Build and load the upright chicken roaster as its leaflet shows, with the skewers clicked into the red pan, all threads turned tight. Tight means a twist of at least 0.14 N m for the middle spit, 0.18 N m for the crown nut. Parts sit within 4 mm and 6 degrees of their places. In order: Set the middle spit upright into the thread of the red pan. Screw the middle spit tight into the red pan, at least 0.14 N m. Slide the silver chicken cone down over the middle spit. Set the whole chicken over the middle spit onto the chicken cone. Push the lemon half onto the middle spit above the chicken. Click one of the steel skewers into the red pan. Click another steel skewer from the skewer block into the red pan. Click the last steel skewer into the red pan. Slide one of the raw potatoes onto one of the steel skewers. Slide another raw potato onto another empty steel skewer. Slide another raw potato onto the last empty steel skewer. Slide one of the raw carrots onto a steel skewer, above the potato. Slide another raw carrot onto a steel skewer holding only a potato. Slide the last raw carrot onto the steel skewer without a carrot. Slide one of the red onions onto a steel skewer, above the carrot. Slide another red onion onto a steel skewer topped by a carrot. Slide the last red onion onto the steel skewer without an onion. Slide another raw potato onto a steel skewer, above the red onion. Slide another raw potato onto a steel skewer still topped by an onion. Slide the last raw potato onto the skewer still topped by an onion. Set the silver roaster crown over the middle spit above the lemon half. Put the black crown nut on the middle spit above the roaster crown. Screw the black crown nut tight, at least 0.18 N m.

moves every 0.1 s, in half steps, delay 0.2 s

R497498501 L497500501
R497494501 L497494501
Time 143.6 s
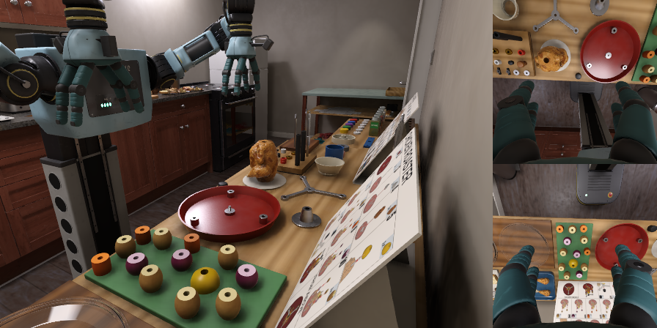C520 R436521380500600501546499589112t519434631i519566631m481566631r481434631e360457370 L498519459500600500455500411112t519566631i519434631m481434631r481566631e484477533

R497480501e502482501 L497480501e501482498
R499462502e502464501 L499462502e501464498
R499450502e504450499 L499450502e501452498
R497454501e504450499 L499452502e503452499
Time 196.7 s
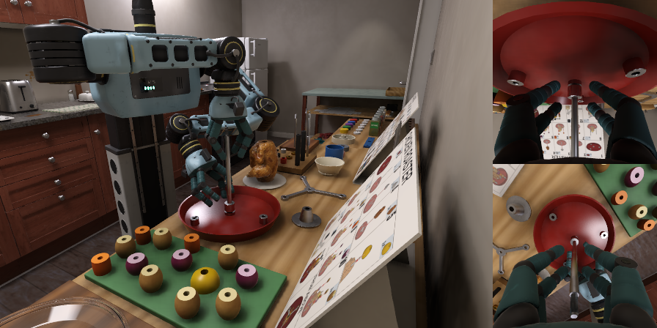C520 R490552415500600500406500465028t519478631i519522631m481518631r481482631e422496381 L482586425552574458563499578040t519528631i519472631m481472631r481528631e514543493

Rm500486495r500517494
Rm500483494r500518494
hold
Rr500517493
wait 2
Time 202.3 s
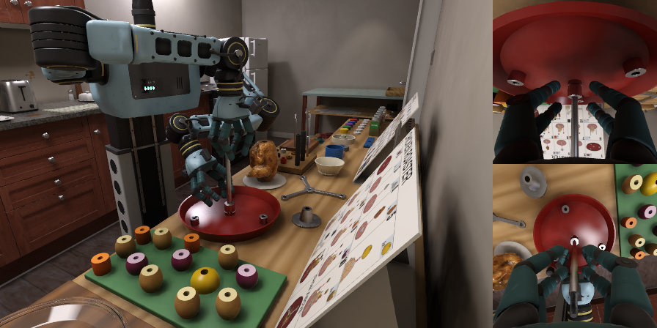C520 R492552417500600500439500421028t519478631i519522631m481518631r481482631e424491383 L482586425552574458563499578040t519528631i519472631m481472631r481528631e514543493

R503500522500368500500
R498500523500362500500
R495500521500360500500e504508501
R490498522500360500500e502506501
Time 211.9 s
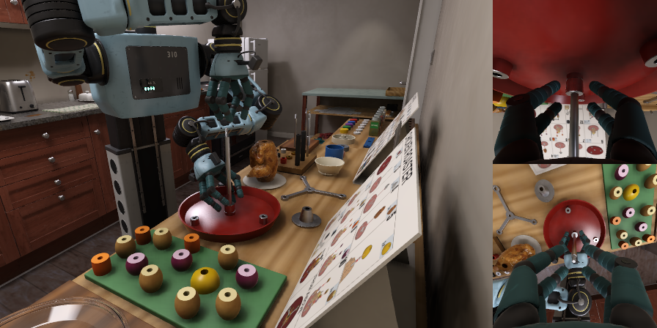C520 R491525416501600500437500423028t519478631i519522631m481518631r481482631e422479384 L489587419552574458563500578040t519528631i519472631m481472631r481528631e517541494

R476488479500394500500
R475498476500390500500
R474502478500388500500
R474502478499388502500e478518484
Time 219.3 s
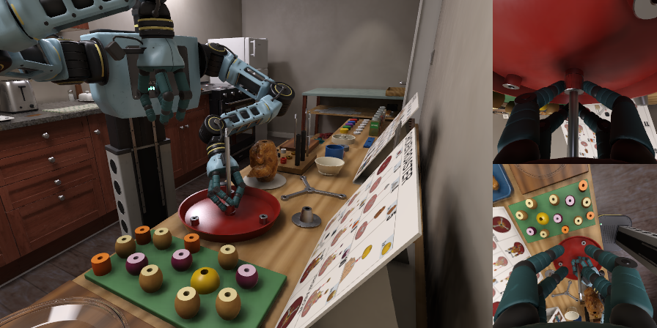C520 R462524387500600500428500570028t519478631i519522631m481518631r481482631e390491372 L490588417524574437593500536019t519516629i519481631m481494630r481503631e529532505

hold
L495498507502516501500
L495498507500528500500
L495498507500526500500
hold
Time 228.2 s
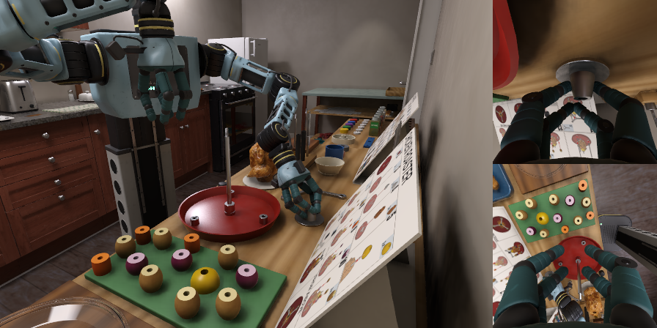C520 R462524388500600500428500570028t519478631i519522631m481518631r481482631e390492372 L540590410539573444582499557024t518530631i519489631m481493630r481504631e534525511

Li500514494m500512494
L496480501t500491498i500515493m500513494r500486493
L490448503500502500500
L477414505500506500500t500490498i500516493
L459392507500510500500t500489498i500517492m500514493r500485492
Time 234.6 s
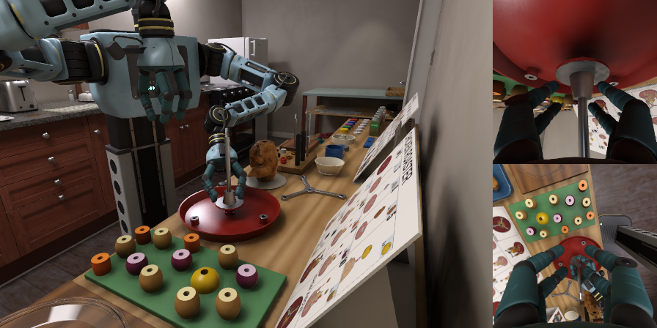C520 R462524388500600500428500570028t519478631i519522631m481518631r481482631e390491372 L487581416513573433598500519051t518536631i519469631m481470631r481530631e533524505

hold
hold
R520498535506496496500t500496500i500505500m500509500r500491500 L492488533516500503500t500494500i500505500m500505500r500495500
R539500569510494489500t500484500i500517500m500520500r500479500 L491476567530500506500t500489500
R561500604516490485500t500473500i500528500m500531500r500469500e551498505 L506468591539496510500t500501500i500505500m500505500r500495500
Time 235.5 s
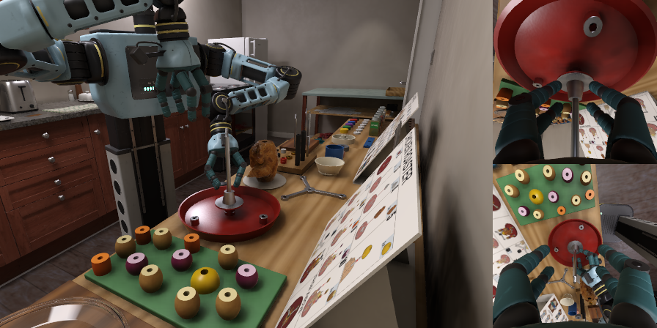C520 R472524405508599509425500566091t519445632i519553633m481552632r481448632e401491374 L489576431510586450598501522038t518530631i519476631m481476631r481524631e538515513

R577530629526488480500 L654482533508476503500t500495500i500501500m500502500r500499500
R574544626526488480500 L658482527504476501500t500497501m500500501
R571558623526488480500 L658484527502474501500i500500501m500500501r500500501
R568568620526488482500e561554530 L659484525503474499500t500492498i500513496m500512496r500487496
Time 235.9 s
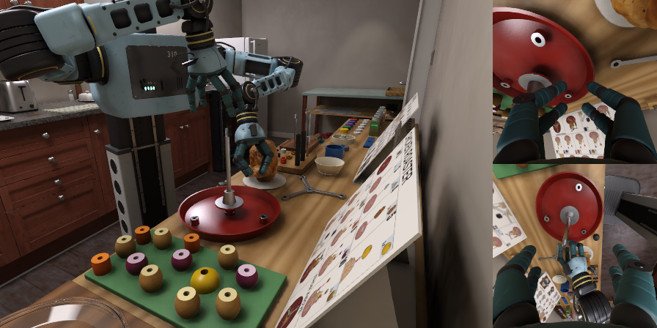C520 R486527427518596523420500560110t519437631i519562632m481562631r481438631e414496377 L513573439514590459594501534026t518524630i519481630m481481630r481519630e539509530

R567574617526488482500e556556533 L658484527503474499500t500497500i500499500m500499500r500501500
R564574612526488482500 L657482524503474499500m500496501
R561574604523488483500 L657484524503474499500t500502501
R550570588520490486500 L657488524502474501500e501490498
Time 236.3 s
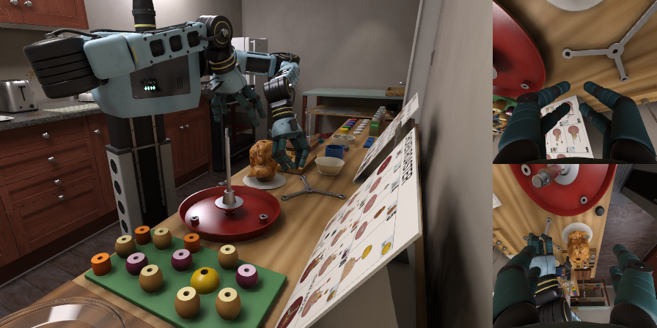C520 R498538448524589538416499554110t519437631i519563632m481563631r481437631e425505383 L541570443519591462588501548019t518520630i519484630m481484629r481515630e538506539

R537564568517494489500 L657490524502474501500e503488491
R521542542 L653492523503474499500
L646494518503476499500
R501506504501500496500 L628496503501480498500
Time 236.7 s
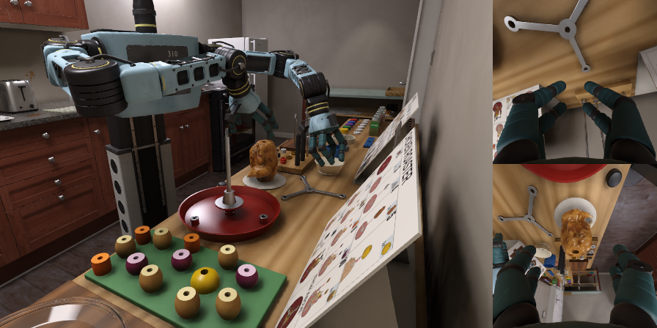C520 R507550463528582550413499550110t519437631i519563632m481563631r481437631e432514389 L569569447523591467580502560025t518521631i519479631m481479631r481520631e539504538

L601500491501486498500
L562502488
L527500490
hold
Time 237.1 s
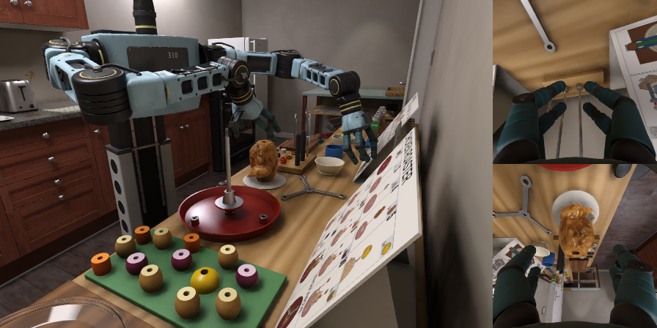C520 R508552464529581551413500549110t519437631i519563632m481563631r481437631e432515389 L590568448526592470573502569025t518521631i519479631m481479631r481521631e540505530

hold
hold
hold
hold
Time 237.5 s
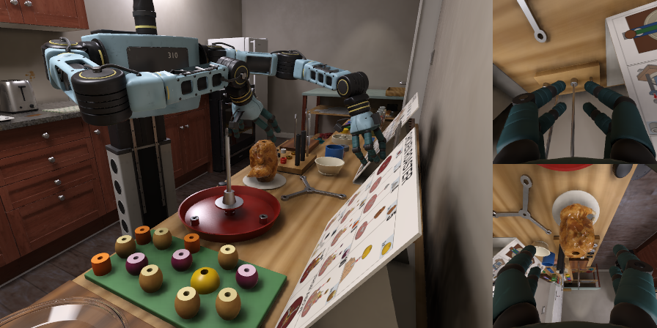C520 R508552464529581551413500549110t519437631i519563632m481563631r481437631e432515389 L593568447527591470572501569025t518521631i519479631m481479631r481521631e540505529

hold
R494498498
L494498498
hold
R496500499
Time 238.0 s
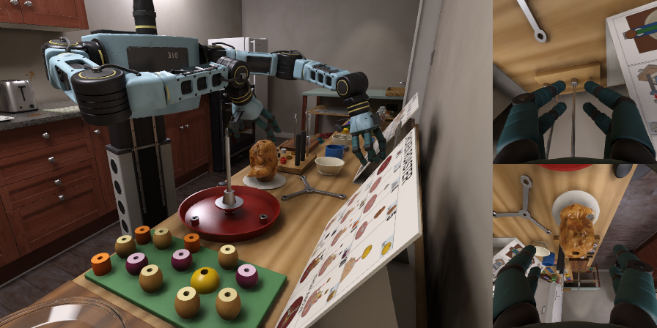C520 R508552464529581551413500550110t519437631i519563632m481563631r481437631e431515389 L592569447528591470572501569025t518521631i519479631m481479631r481521631e540505529

hold
hold
hold
R505526517500494500500
R514554533500490500500
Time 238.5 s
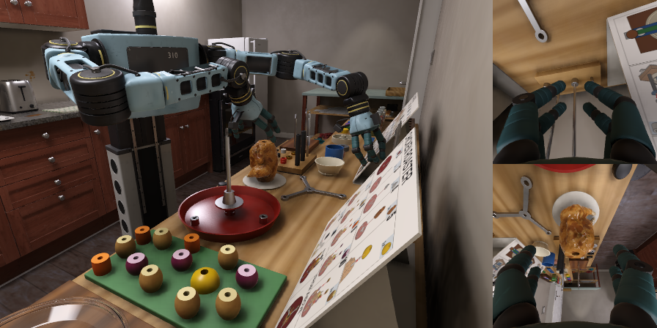C520 R508552464529581551413500549110t519437631i519563632m481563631r481437631e431515389 L592569447528591470572501569025t518521631i519479631m481479631r481521631e540505529

R520576545500486500500
R521582548500486500500e530534547
R519578543500488500500e526530545
R516572538
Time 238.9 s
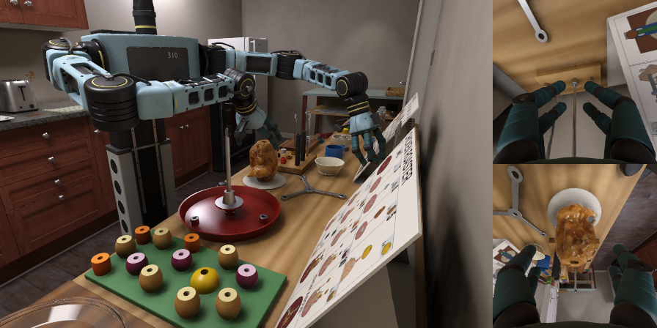C520 R511563470525581553410500543110t519437631i519563632m481563631r481437631e436520395 L592569447528591470572501569025t518521631i519479631m481479631r481521631e540505529

R511562529501496498500
R506552524
R503532516
R499516508
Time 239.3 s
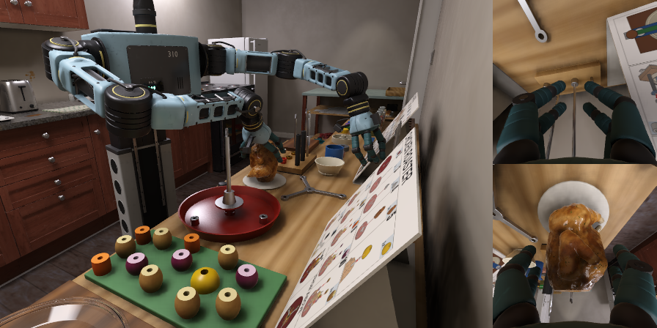C520 R514574476523581554408500540110t519437631i519563632m481563631r481437631e438525401 L592569447528591470572501569025t518521631i519479631m481479631r481521631e540505529

hold
hold
hold
Rt500505500i500496500m500496500r500504500
hold
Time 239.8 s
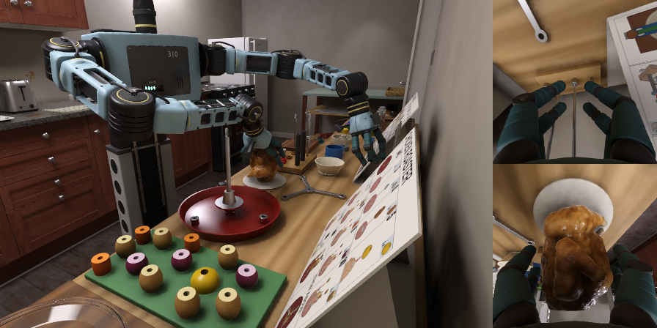C520 R514576477524581554408500540110t519437631i519563632m481563631r481437631e439526402 L592569447528591470572501569025t518521631i519479631m481479631r481521631e540505529

Rt500505500m500496500r500504500
Rt500504500i500497500m500496500r500504500
Rt500505500i500497500m500496500r500504500
Rt500504500i500497500m500496500r500504500
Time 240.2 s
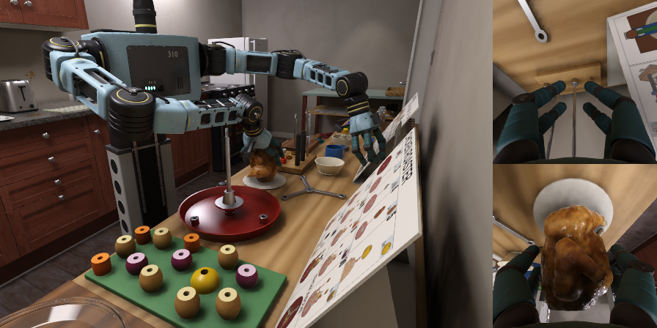C520 R514576477524581554408500540099t519443631i519558632m481558631r481442631e439526402 L592569447528591470572501569025t518521631i519479631m481479631r481521631e540505529

Rt500504500i500497500m500496500r500504500
Rt500504500i500497500m500496500r500504500
Rt500499500m500496500r500504500
Rt500499500i500497499m500496500r500504500
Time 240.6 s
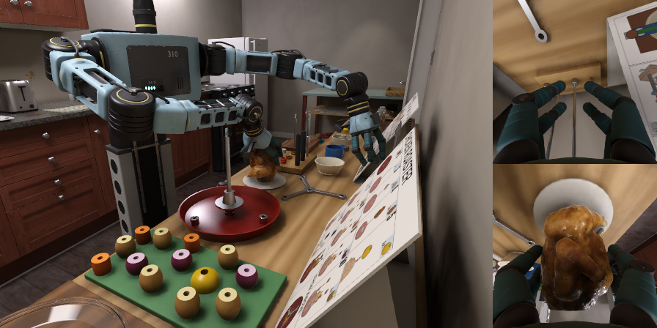C520 R514576477524581554408500540090t519448631i519554632m481553631r481448631e439526402 L592569447528591470572501569025t518521631i519479631m481479631r481521631e540505529

Rm500501500r500504500
Ri500497500r500499500
Ri500495500
Rt500504501i500494501m500494501r500506501
Rt500512501i500481501m500481501r500519501
Rt500520500i500470499m500469499r500532498
Rt500521499i500466497m500467497r500534496
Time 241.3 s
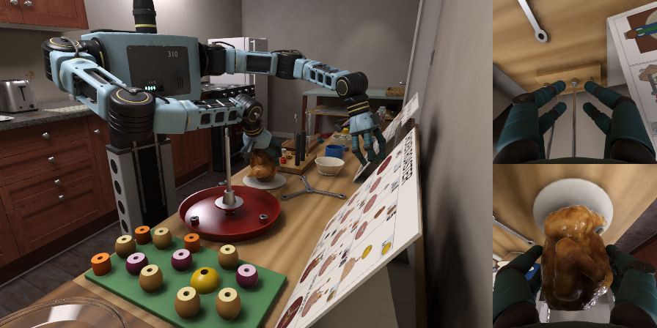C520 R514576477524581554408500540085t519449632i519550631m481550632r481450632e439526402 L592569447528591470572501569025t518521631i519479631m481479631r481521631e540505529

Rr500532497
hold
Rt500518500
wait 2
R496464492
R493426485500502500500
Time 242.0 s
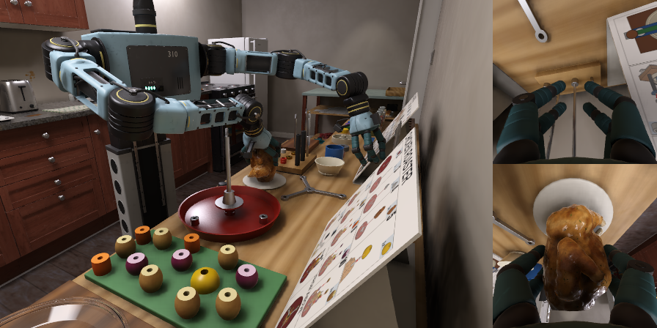C520 R514576477524581554408500540079t519453631i519547632m481547632r481454632e439526402 L592569447528591470572501569025t518521631i519479631m481479631r481521631e540505529

R485388469
R474370455500504500500e485440452
R466356439e476436447
R463350432500504500500e470434447
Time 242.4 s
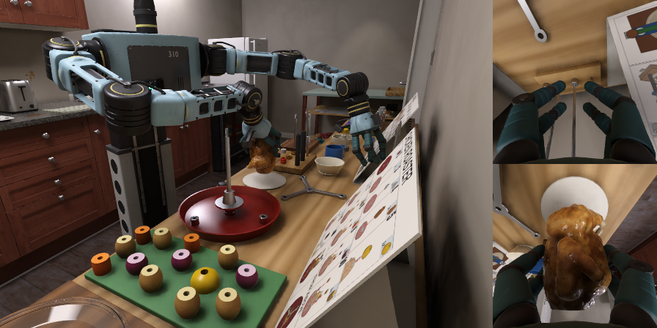C520 R513562472524581553409500541079t519453631i519547632m481547632r481454632e437520397 L592569446528591470572501569025t518521631i519479631m481479631r481521631e540505529

R462350429500504500500e468436453
R462354427500504500500e463438455
R461356425500504500500e465440462
R457362419500504500500e460448464
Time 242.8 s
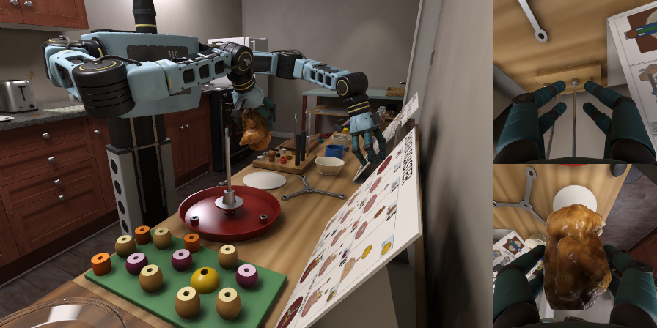C520 R507538460526581552410500544079t519452631i519547632m481547632r481454632e431509388 L592569446528591470572501569025t518521631i519479631m481479631r481521631e540505529

R451378404502504501500e445454459
R442400388502504501500
R435434371500504500500 L496498501
R432460363500504500500
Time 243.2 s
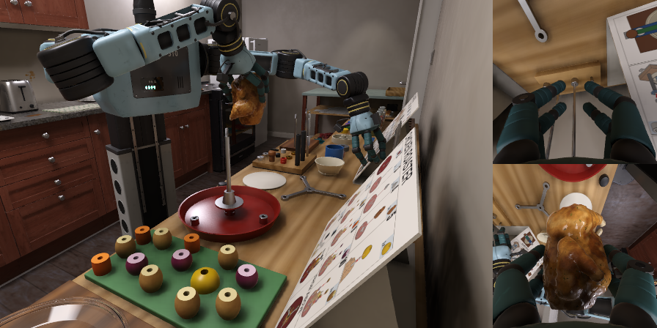C520 R500517445527581552411500546079t519453631i519547632m481547632r481454632e422501381 L592569447528591470572501569025t518521631i519479631m481479631r481521631e540505529

R437482374500504500500
R446492394e430506475
R465496432500502500500e456500486
hold
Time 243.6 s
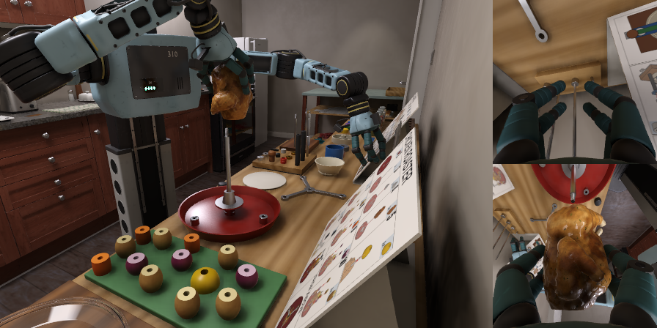C520 R490513423529581552413500548079t519452631i519547632m481547632r481454632e408502375 L592569446528591470572501569025t518521631i519479631m481479631r481521631e540505529

hold
hold
R496496501
hold
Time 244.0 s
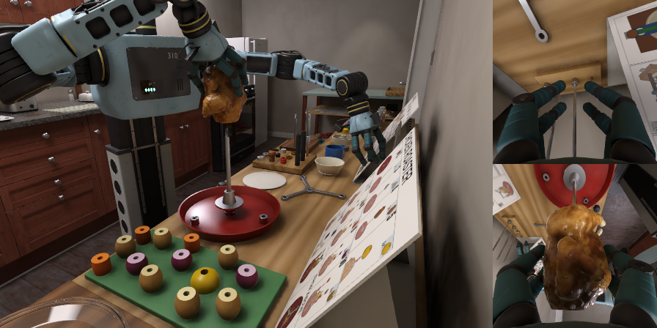C520 R488513419529581551413500549079t519452631i519547632m481547632r481454632e405501374 L592569447528591470572501569025t518521631i519479631m481479631r481521631e540505529

R494506500
R496524501
R496540501
R496550501
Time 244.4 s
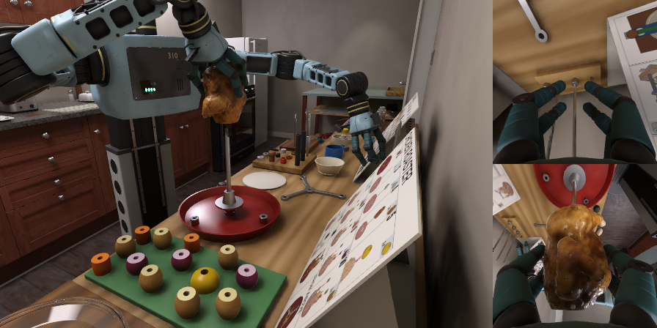C520 R487515419529581551413500549079t519452631i519547632m481547632r481454632e404502374 L592569446528591470572501569025t518521631i519479631m481479631r481521631e540505529

R496558501
R495568502
R495578502498500499500e480534502
R496586501e480532502
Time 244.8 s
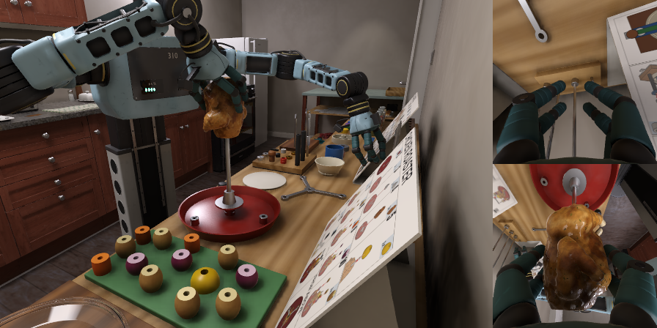C520 R488525419529581551413500549079t519452631i519547632m481547632r481454632e402508374 L592569446528591470572501569025t518521631i519479631m481479631r481521631e540505529

R494590500e480534503
R494590500e483538505
R496582499e485536505
R496572499e492528506
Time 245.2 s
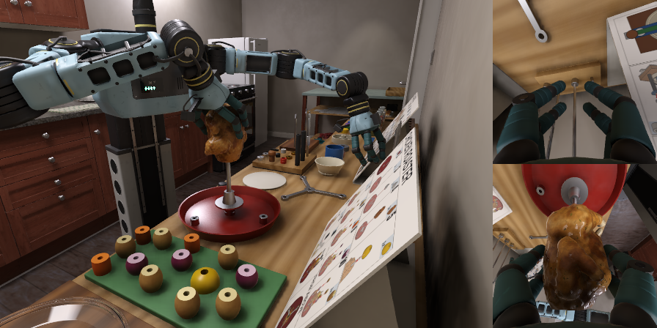C520 R487541419529581551413500549079t519452631i519547632m481547632r481454632e398514374 L592569446528591470572501569025t518521631i519479631m481479631r481521631e540505529

R496566501e492526506
R496566501e494524506
R496568501e495526507
R496566501e497524508
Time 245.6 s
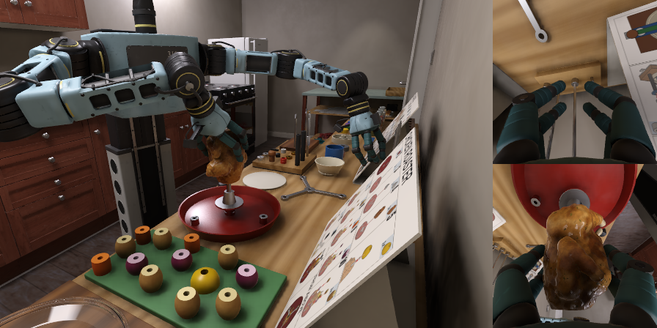C520 R487554419529581551413500549079t519452631i519547632m481547632r481454632e397519375 L592569446528591470572501569025t518521631i519479631m481479631r481521631e540505529

R496558501e497522508
R497544501e500518506
R496528501t499518500i501469497m501471498r501529497e501512504
Re501506503
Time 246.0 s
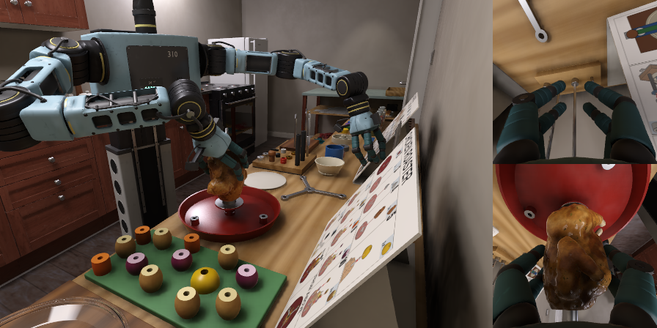C520 R487565419529581551413500549079t519452631i519547632m481547632r481454632e396523376 L592569446528591470572501569025t518521631i519479631m481479631r481521631e540505529

Ri501469497m501471498r501529497
R498498499i501469497m501471498r501529497
R498498499i501469497m501471498r501529497
Ri501469497m501471498r501529497
R497500501t499514501i501477499m501478499r501522499
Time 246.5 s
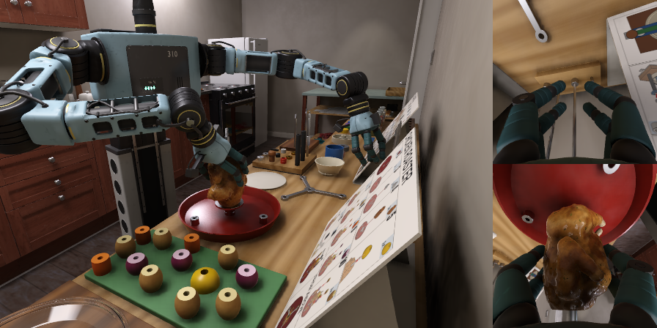C520 R487567419529581551413500549079t519452631i519547632m481546632r481454632e396524377 L592569447528591470572501569025t518521631i519479631m481479631r481521631e540505529

Rt500505500i500492500m500493500r500507500
Rt500499500i500501500m500501500r500499500
Rt500497500i500503500m500503500r500497500
Rt500496500i500504500m500504500r500496500
Rt500487500i500513500m500514500r500486500
Rt500486499i500514499m500515499r500485499
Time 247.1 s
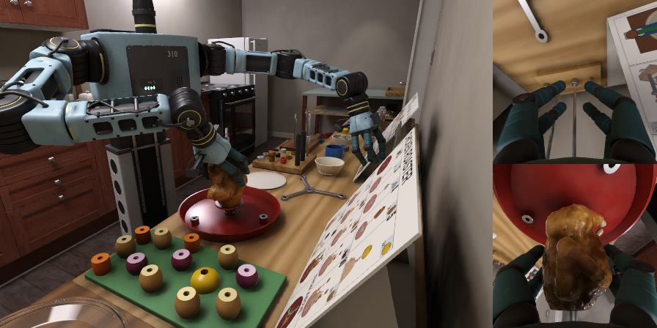C520 R487567419529581551413500549086t519449631i519550631m481550632r481451632e396524377 L592569447528591470572501569025t518521631i519479631m481479631r481521631e540505529

Rt500492499i500508499m500509499r500490499
Rt500499500m500502500r500497500
Rt500502500m500499500
Rr500501500
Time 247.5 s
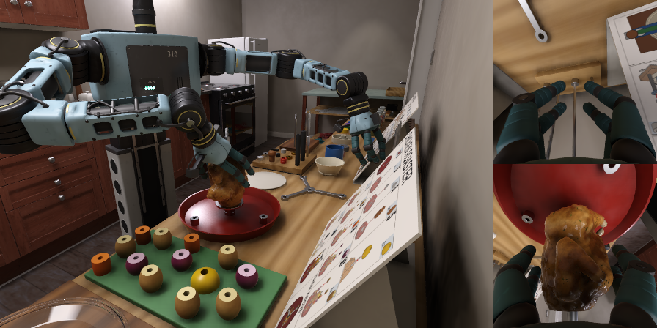C520 R487567419529581551413500549109t519437631i519562631m481563631r481437631e396524377 L592569447528591470572501569025t518521631i519479631m481479631r481521631e540505529

R498498499
R497494497
R490476486
R482456472
R472438454
R461430437
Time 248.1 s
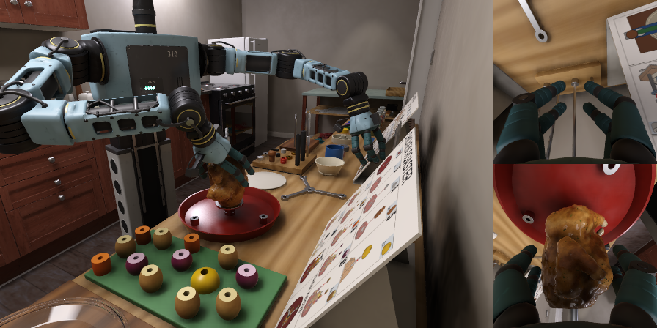C520 R487565418529581551413500549108t519438631i519562631m481562631r481438631e394522376 L592569447528591470572501569025t518521631i519479631m481479631r481521631e540505529

R457430430
R458436432
R471456451
hold
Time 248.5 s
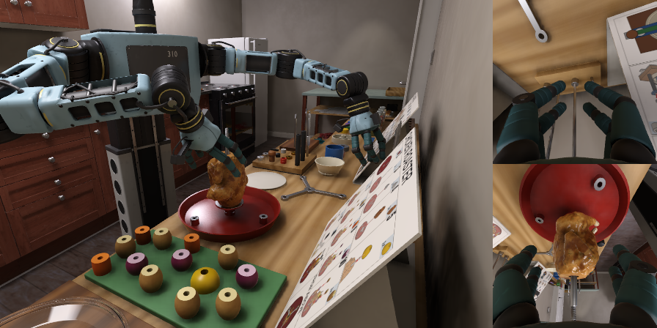C520 R481554407529581551413501549108t519438631i519562631m481562631r481438631e387517374 L592568447528591470572501569025t518521631i519479631m481479631r481521631e540505529

hold
hold
hold
hold
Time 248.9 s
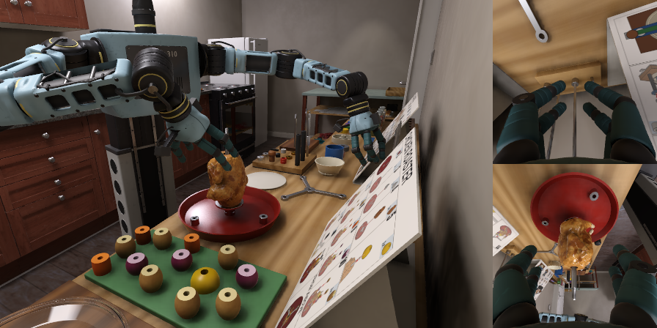C520 R478550403529581551413500549108t519438631i519562631m481562631r481438631e386516374 L592569446528591470572501569025t518521631i519479631m481479631r481521631e540505529

hold
hold
hold
R499500502
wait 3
R499518468489502507500t500513501i500487501m500489500r500511500e510490497
R501536432478504513500
R503556397465508520500t500512500i500488500m500490500r500511500
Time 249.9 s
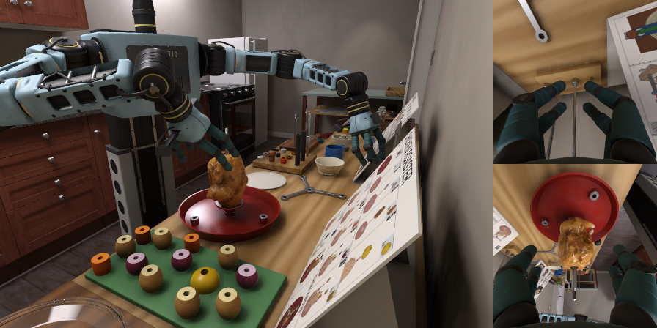C520 R478550403529581551413500549107t519439631i519562631m481561631r481439631e386516374 L592568446528591470572501569025t518521631i519479631m481479631r481521631e540505529

R505564379460508524500t500510499i500490499m500490499r500510499
R506570370456508527500t500510500i500489500m500490500r500511500
R505572368456508529500t500511500i500489500m500489500r500511500
R506570370456510527500t500511500i500488500m500489500r500512500
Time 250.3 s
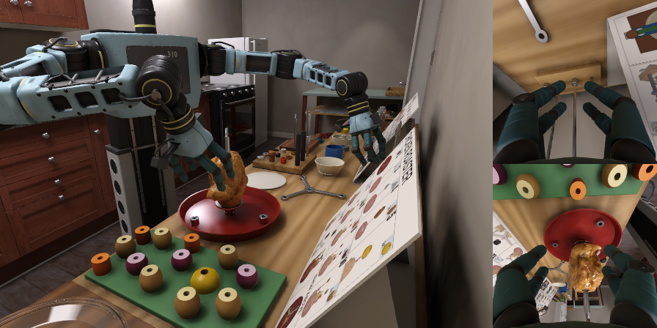C520 R479560385520592534415500552075t519455631i519546631m481548631r481453631e393514374 L592568446528591470572501569025t518521631i519479631m481479631r481521631e540505529

R506568377457510525500t500504500i500490500m500489500r500511500
R504564399463508521500t500505500i500495500m500496500r500505500
R501556426473504516500t500503500i500497500m500495500r500504500
R499540455482502509500t500504499i500496499m500496499r500504499
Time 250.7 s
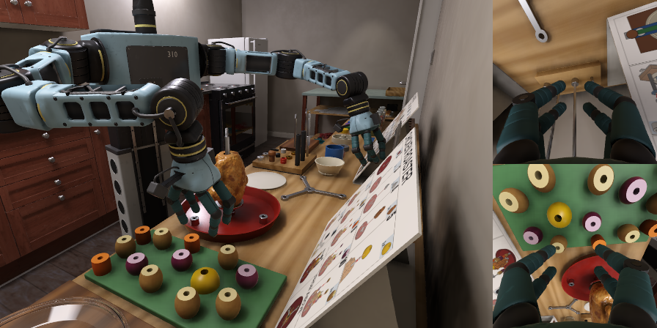C520 R480573363506599511417499556052t519466631i519534631m481535631r481466631e403514375 L592568446528591470572501569025t518521631i519479631m481479631r481521631e540505529

R498524476490502505500t500506498i500490498m500489498r500510498
Rt499500500i500499500m500499500r500501500
Rt500498501
R497500501498500499500i500504501
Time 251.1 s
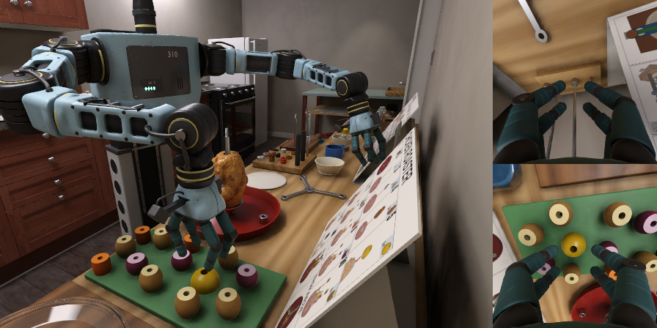C520 R480579355500600501418499558040t519471630i519528630m481529630r481472630e407515376 L592569446528591470572501569025t518521631i519479631m481479631r481521631e540505529

hold
hold
hold
hold
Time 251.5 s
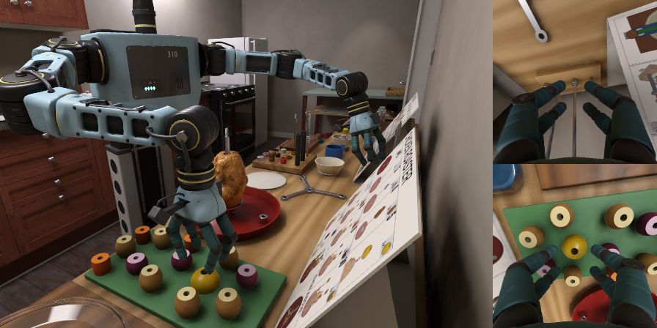C520 R480580355500600500418500558047t519468631i519531631m481532631r481469631e407515376 L592569447528591470572501569025t518521631i519479631m481479631r481521631e540505529

R497528501500512500500
R496556499500520500500e514518509
R496570499500520500500
R496562499
R497540501
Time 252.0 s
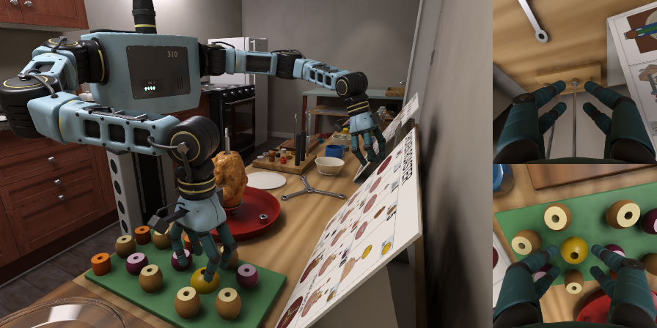C520 R480587354499600500424499565047t519468631i519531631m481532631r481469631e408518377 L592568447528591470572501569025t518521631i519479631m481479631r481521631e540505529

hold
hold
hold
hold
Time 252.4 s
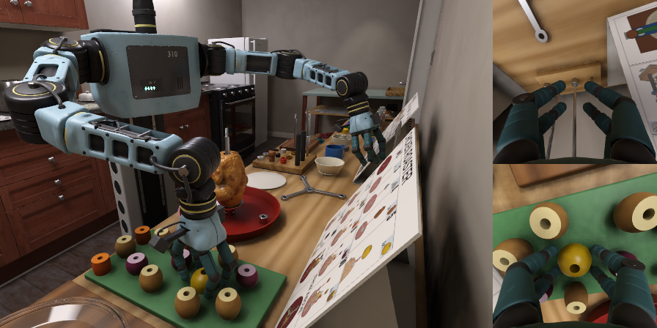C520 R480592354500600500425500566047t519468631i519531631m481532631r481469631e409520378 L592568447528591470572501569025t518521631i519479631m481479631r481521631e540505529

Rt500505500i500495500m500495500r500505500
hold
Rt500506500i500495500m500495500r500505500
Rt500506500i500495500m500495500r500505500
Rt500506500i500495500m500499500r500501500
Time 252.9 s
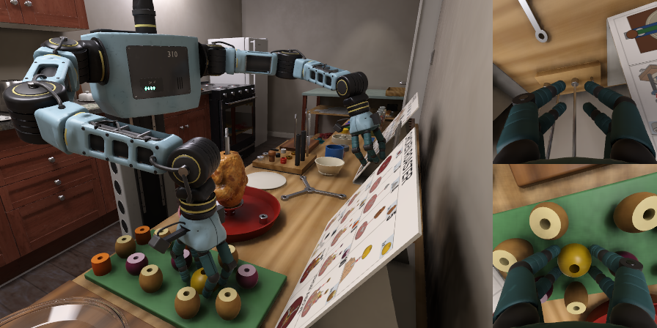C520 R480592354500600500425500566038t519473631i519527631m481528631r481473631e409520378 L592569446528591470572501569025t518521631i519479631m481479631r481521631e540505529

Rt500501500i500495500
Ri500494500r500499500
Rt500505498i500495498m500493498r500507498
Rt500510497i500491497m500488497r500513497
